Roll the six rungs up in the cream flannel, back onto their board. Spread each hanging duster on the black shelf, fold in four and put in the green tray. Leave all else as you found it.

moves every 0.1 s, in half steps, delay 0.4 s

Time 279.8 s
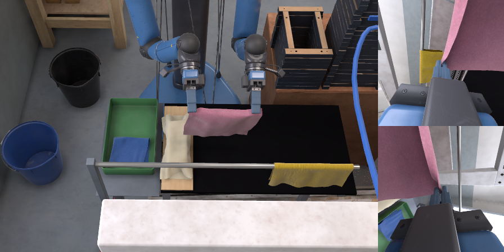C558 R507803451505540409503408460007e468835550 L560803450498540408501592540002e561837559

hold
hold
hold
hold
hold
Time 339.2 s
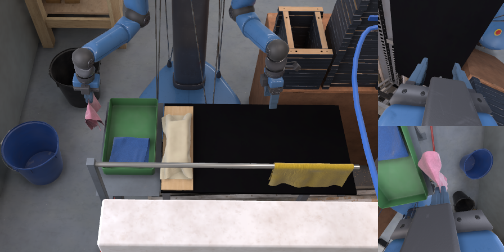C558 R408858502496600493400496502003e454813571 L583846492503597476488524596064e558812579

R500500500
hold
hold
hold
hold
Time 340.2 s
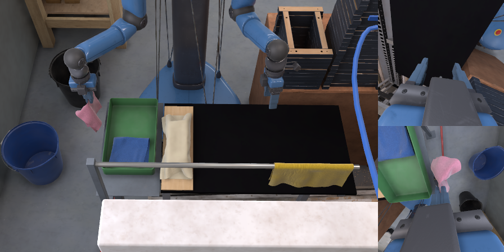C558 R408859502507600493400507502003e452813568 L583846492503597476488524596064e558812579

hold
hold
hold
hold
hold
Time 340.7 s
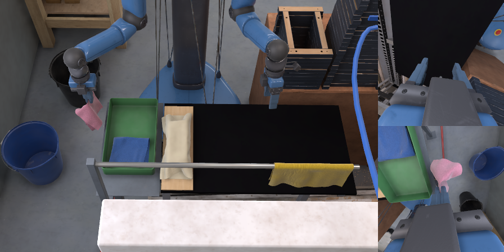C558 R408859502507599492400507502003e452813568 L583846492503597476488524596064e558812579

hold
hold
hold
hold
hold
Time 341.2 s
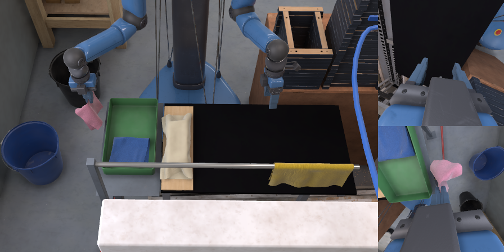C558 R408859502507599492400507502003e452813568 L583846492503597476488524596064e558812579

hold
hold
hold
hold
hold
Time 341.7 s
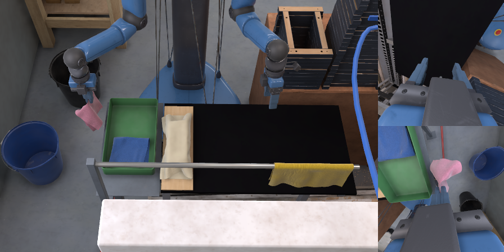C558 R408859502507599492400507502003e452813568 L583846492503597476488524596064e558812579

R506504500
R511510500501500501500
R517516500
R521518499501500501500
R526520498
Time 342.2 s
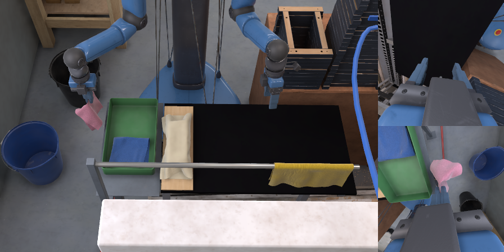C558 R408859502507599492400507502003e452813568 L583846492503597476488524596064e558812579

R528520498501500501500
R530518499
R530516499501500501500
R531516501501500504500
R533516499501500504500
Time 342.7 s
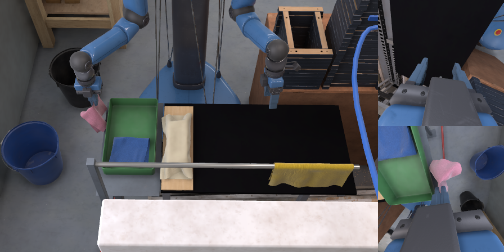C558 R413863501506600494400506502003e454813571 L583846492503597476488524596064e558812579

R534516501501500504500
R533514499501500504500
R533512499503500506500
R533510499501500507500
R533508499501500507500
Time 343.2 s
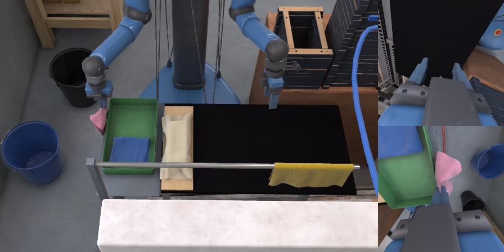C558 R421868501502600495400502502003e456813575 L583846492503597476488524596064e558812579

R533508499501500507500
R533510499501500510500
R531510501501500510500
R531508501501500507500
R531508498501500507500
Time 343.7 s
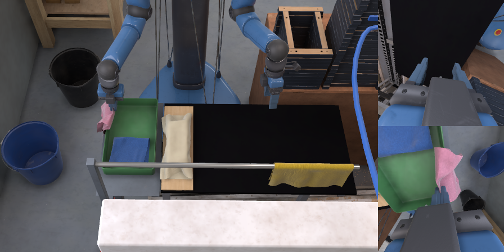C558 R430871501496600497400496502003e456812579 L583846492503597476488524596064e558812579

R531508498503500509500
R530508499501500510500
R528510501501500510500
R527510499501500507500
R524510499501500507500
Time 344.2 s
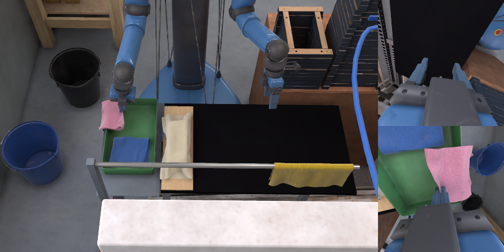C558 R439874501487599499401487502003e454812581 L583846492503597476488524596064e558812579

R523512501501500507500
R523514501500500506500
R520514501500500506500
R516514499500500506500
R516514499500500506500
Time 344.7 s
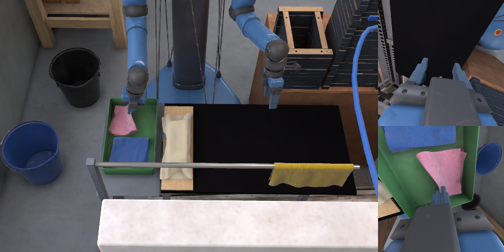C558 R447877501478598500402478502003e452812580 L583846492503597476488524596064e558812579

R514516500
R513520499
R511522500501500501500
R511520500500500503500
R508516500
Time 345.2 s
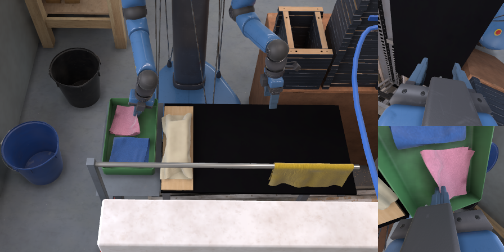C558 R452881501473596500404473502003e451812578 L583846492503597476488524596064e558812579

R504512499
hold
hold
R500504503
hold
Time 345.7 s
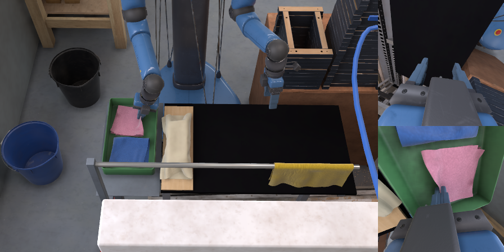C558 R455886501471596500404471502003e451813576 L583846492503597476488524596064e558812579

R499504501500500500510
R500504500501500499504
R501504501501500499506
R501504501500500497500
R503502500
R503498500499500496503
R506498500500500494507
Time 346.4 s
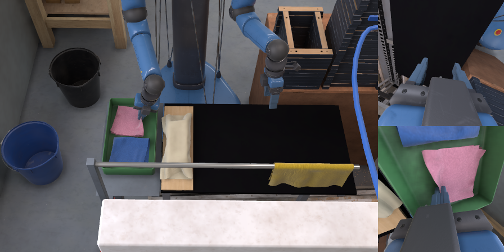C558 R455887500470596500404470502003e452813575 L583846492503597476488524596064e558812579

R506498500500500494500
R506498500499500496504
R506498500500500494500
R506498500500500494503
R506498500500500494500 L500498500
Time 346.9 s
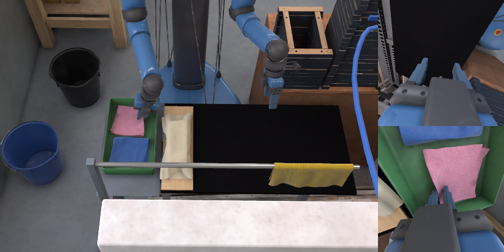C558 R456887501473596500404473502015e451813576 L583846492503597476488524596064e558812579

R506498500500500494504 L500498497
R506498500500500494500 L500496494
R504498502 L499492490497500500497
R503498500499500496500 L499490487
R503496500500500494500 L498490486496502498500
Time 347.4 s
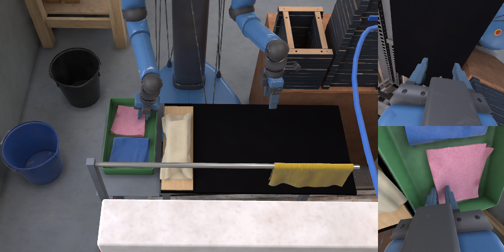C558 R458887501478598500402478502022e451813576 L583846492503597476488524596064e558812579

R503496500500500494500 L499488484494502500500
R503496500499500496503 L499484482494500500500
R503496500499500496500 L499484479494500500500
R503496500499500496500 L496484479494500500500
R503494500499500496500 L496482476493500498500
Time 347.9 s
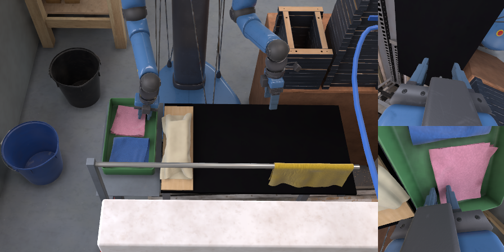C558 R459886501483599500401483502026e451813577 L582844489503596474489526596061e558812577

R503492500499500496500 L498480474493502498500
R500492500499500496500 L496480473493502498500
R500490500 L496478473492500500497
R500486500499500496500 L498476472492500500500
R499482499 L497478470492500500500
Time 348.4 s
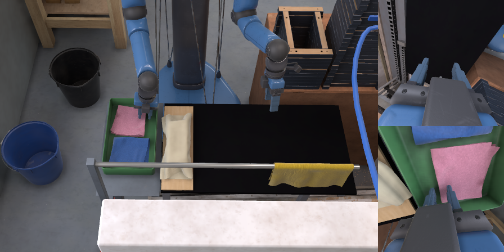C558 R460885501487599499401488502029e451812578 L582839483504595468489532594061e560813574

R497478500499500499500 L497478470493500498500
R496472498497498497500 L497476470493502498500
R496470498 L497476470492502500500
R496470498499500499500 L498476469492500500500
R496468498497500497500 L498478472492500500500
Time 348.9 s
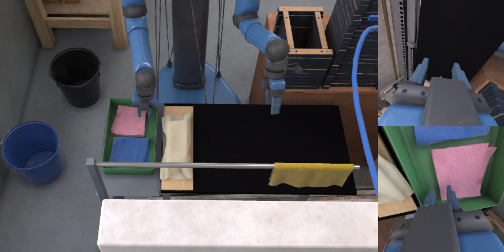C558 R460881501491600498400491502029e451812580 L581833476504592461490539592061e561813569

R497468497 L498478472492502500500
R497470497499500499500 L496478473493502498500
R499472496497500497504 L496478473493500498497
R502474496497496497500 L498478472492500500497
R502474493496492498507 L498480474492502500500
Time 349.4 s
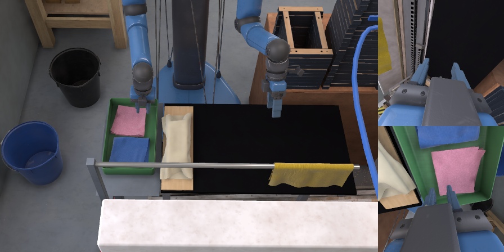C558 R459873500494600495400494501029e451812582 L580827467504589454491546588058e562813563

R502474490494488500500 L498480477494502500500
R502474487494486500500 L498480477494500500500
R503474483494482500500 L499480476494500500500
R505474482492478500504 L498480474493502498500
R505474482490476501500 L498480474493502498500
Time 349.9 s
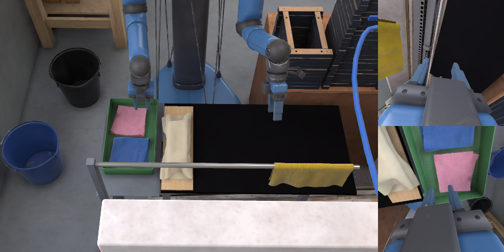C558 R459865499496600492400496498036e452812582 L580821460505585448492552585057e563812557

R503474480491476503503 L498478474494500500500
R503472477490474504500 L496476473494500500500
R505472476490472504500 L498478472492500500500
R506474478489472505500 L499476470492502500500
R506474478489472505504 L498476472493502498500
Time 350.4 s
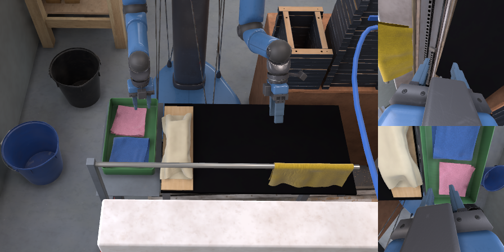C558 R460858494498599485402495480040e452812582 L579816453505582443494557582055e564811552

R505476479489474505500 L498476472493500498500
R505476476489474505503 L498476472492500500500
R506476478488476508500 L497474470492502500500
R505474479488476508500 L497474470493502501500
R506474478488476508500 L498476472494500500500
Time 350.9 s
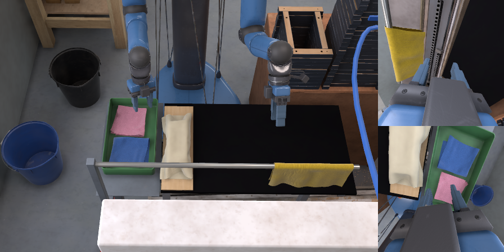C558 R461851488499597475411487456047e452812580 L578809445505578438495562578055e565810545

R508474476488476508503 L498476472493500498497
R509474475487476510500 L498476472492502500500
R509472475486474511500 L498476472492502500500
R511470473484472512500 L498476474494502500500
R512470472483470514500 L498476474494500500500
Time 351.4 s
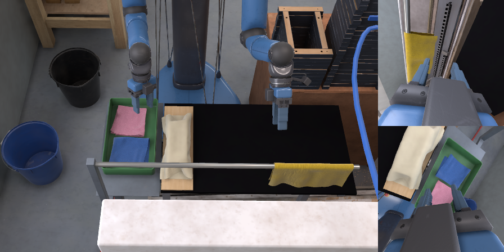C558 R463844482499593464425476439050e452812579 L578803437504574433495567574055e566808539

R514470471484470515500 L498478474494500500500
R515470469484470515504 L499480476494502500500
R515470469481470515500 L499480479494502500500
R513472473483472514500 L499482479494500500500
R510482485490484510500 L499488487
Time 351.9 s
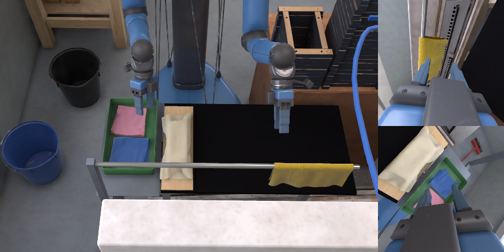C558 R465836474500587451446459426053e452813577 L577796429504569428496572569052e566805533

hold
R500500500
hold
hold
hold
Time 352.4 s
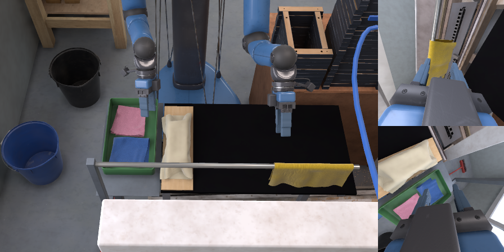C558 R469829467503580440472443423057e452813575 L577792423503566425497575566052e566803529

R506488489493488507500 L499492493497500500500
R512478478485476514503 L499486484494500500500
R515474475484474515500 L499484482
R513476476485478514504 L498486483497502500500
R512478478487480512500 L498488486496502498500
R512480481487482512500 L500490489
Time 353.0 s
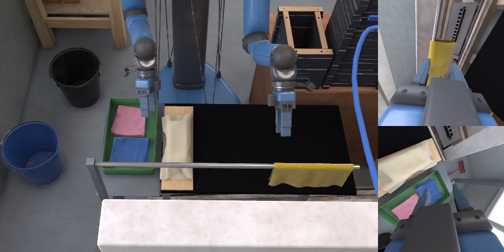C558 R469828466503579438476441423057e452813575 L577791423503565425497576565052e566803528

R509484483488486511500 L500490492497500500500
R507486487490488507503 L499492493497500500497
R506490492493492504500 L499496496
R503494494497496503500 L500498497
R500498497499498501500 L499498499499500501497
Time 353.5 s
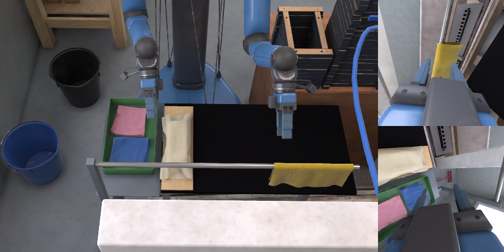C558 R473822460507570429500429430061e452813573 L577788418503563422498578563052e567802525

hold
L501500501500500500500
hold
R500498500
hold
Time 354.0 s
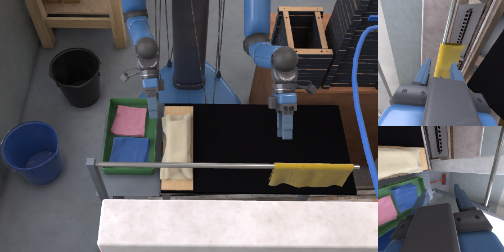C558 R474820457509567426508426434064e453813572 L576786417503562421498579562049e567801524

hold
hold
L499500496506500500500
L497500489511502500500
L496502482517502500500
L496506476523502501497
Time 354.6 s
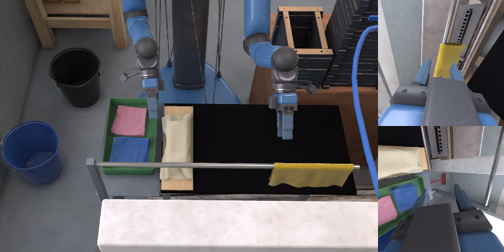C558 R474820457509567426508425434064e453813572 L577786417503562421498579562049e567801524

L495506472525504501500
L495504472528504501500
L495504474527502499500
L496506479524502499500
L496512479525502501500
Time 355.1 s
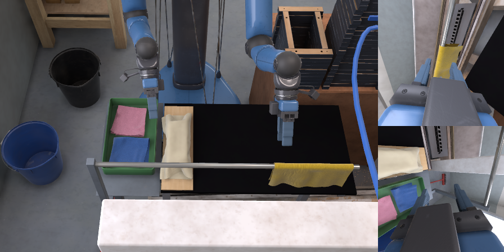C558 R474820457509567426508425434064e453813572 L576787413501573431498569573049e567796516

L496518479525502501500
L496524482521502499500
L498526483517502500497
L498522486511502500500
L499520487506500500496
